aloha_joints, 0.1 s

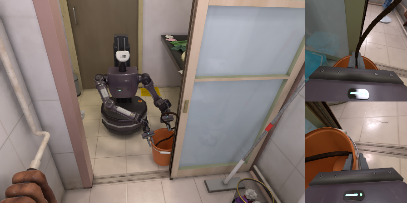R joints 64 -14 -92 50 -27 -42 -68, 600 235 242, 65 29 -70, 27 -95 -14, 20. L joints 7 27 17 113 -45 -58 -126, 601 383 416, 83 14 -54, 17 -99 0, 4. Torso joints 131. Camera 1818 22 1556, -82 13 -56, 13 99 4
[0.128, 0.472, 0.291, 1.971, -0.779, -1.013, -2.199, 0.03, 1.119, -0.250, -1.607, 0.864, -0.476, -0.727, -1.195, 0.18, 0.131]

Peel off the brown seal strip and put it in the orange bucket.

[0.140, 0.465, 0.291, 1.926, -0.850, -1.013, -2.182, 0.00, 1.118, -0.254, -1.607, 0.860, -0.474, -0.731, -1.193, 0.13, 0.130]
